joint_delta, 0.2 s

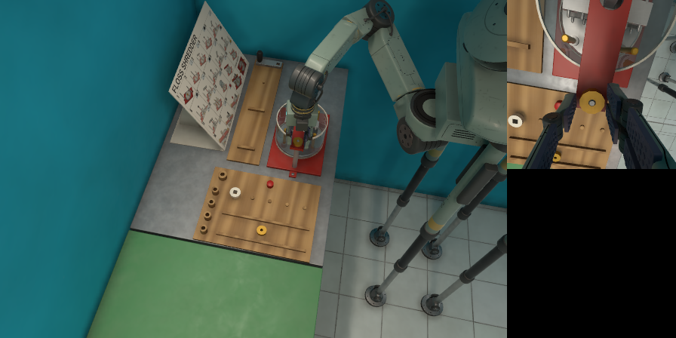R joints 61 110 -69 126 -61 94 150, 568 49 959, 0 0 -100, -98 -18 0, 36. Torso joints 609. Base. Camera 534 832 2009, 11 -52 -84, -98 -21 0

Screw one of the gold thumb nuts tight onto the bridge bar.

R478450520501475548233500 B500500500
